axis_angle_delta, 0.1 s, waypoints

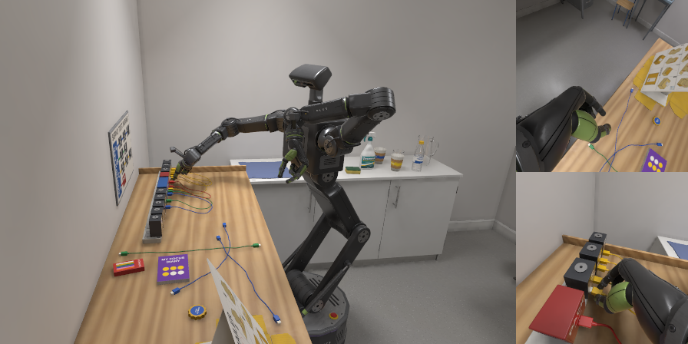R 564 -469 53, 46 -22 -86, -35 -94 5, 1, tips 13 35 124, 16 57 126, 6 45 63, -10 43 55, -22 42 51. L 370 369 330, 69 10 -71, 56 -70 44, 8, tips 14 -31 125, 16 -63 126, 7 -43 74, -10 -40 66, -22 -40 59. Base. Camera 963 1380 781, -41 -84 -35, -90 43 3

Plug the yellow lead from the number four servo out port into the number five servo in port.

right position: 1.0 0.0 0.0; rotation: 0.05 -0.43 -0.90 1.6; gripper: 0.0; thumb: 1.0 2.4 -0.9; index: 0.6 -2.7 -1.3; middle: 0.0 0.0 0.0; ring: 0.0 0.0 0.0; little: 0.0 0.0 0.0
left position: 0.0 0.0 0.0; rotation: -0.08 0.99 -0.10 0.4; gripper: 0.7; thumb: 0.0 0.0 0.0; index: 0.0 0.0 0.0; middle: 0.0 0.0 -0.1; ring: 0.0 0.0 0.0; little: 0.0 0.0 0.0
base: 0.0 -0.1 0.0
